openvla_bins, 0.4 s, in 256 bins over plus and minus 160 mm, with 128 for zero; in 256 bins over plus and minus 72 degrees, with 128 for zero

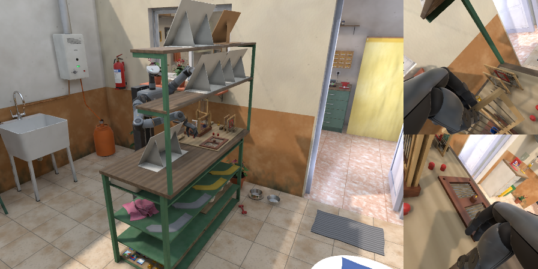R -91 8 2363, 0 93 36, 100 -1 3, 37, tips 17 20 124, 26 73 125, 6 73 125, -13 40 67. L 17 -342 2503, 6 92 39, -77 29 -57, 0, tips 16 -38 123, 24 -54 124, 6 -54 124, -14 -43 57. Base. Camera 1857, 0 -93 -36

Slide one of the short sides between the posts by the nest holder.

128 128 128 128 128 128 97 128 128 128 128 128 128 128 128 128 128 128 128 76 133 107 128 102 118 2 128 128 128 128 128 128 128 128 128 128 128 128 128 128 128
